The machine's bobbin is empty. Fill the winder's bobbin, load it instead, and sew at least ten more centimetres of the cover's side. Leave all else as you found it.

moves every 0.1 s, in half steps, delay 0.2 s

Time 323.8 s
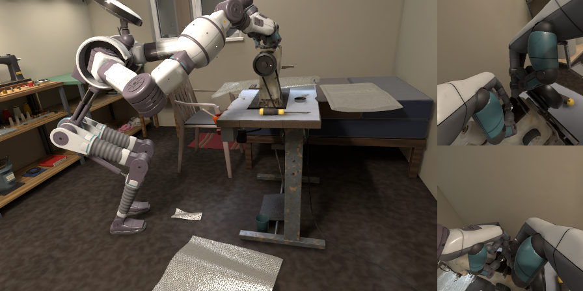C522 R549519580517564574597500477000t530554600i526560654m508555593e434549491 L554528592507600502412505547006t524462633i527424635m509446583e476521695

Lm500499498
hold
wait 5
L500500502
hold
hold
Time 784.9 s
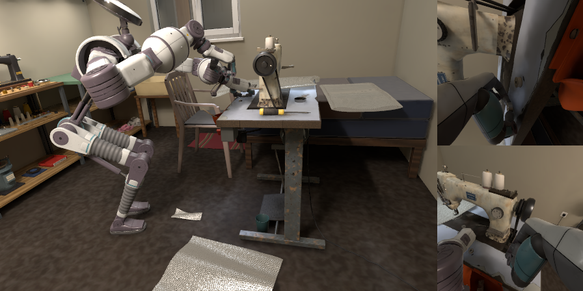C522 R505554579506594533598500481000t530555600i526561654m508555593e409536476 L529590641524564573404505528007t524462633i527424635m509445579e469558721

L500494500
L500492500
hold
hold
hold
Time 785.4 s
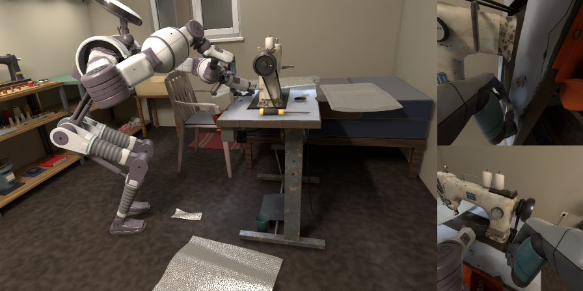C522 R505554579506594533598500481000t530555600i526561654m508555593e409536476 L529589641524564573404505528007t524462633i527424635m509445579e469558721

L500498502487500503500
L500496502474500506500
L499496506467500509500
L499498506467498511500e483522535
L501498504467498511500
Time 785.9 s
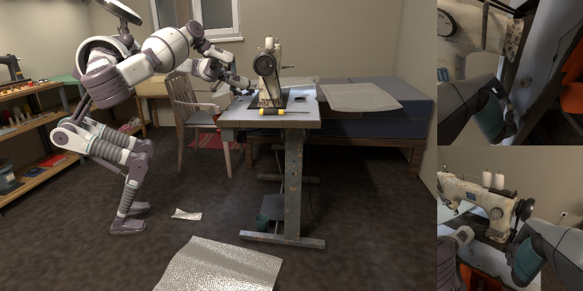C522 R505554579506594533598500481000t530555600i526561654m508555593e409536476 L529588641522574563404505527007t524462633i527424635m509445579e467561725

L501496502467500509500
L499498504467500509500
L499498504467500509500
L501498504467500509500
L499498504467500509500
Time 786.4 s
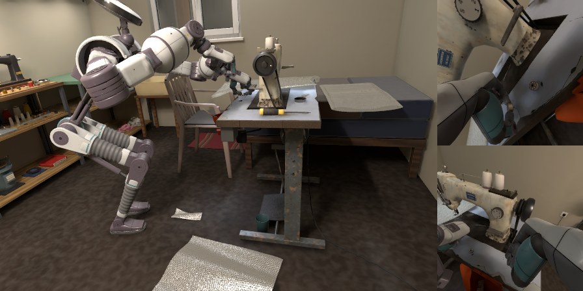C522 R505554579506594533598500481000t530555600i526561654m508555593e409536476 L528588641514592537403505525007t524462633i527424635m509445579e462568733

L499500504467500509500e476528531
Re500496500 L499500504467500509500
L501500504467500511500
L501500504467498511500
L500504502467498509500
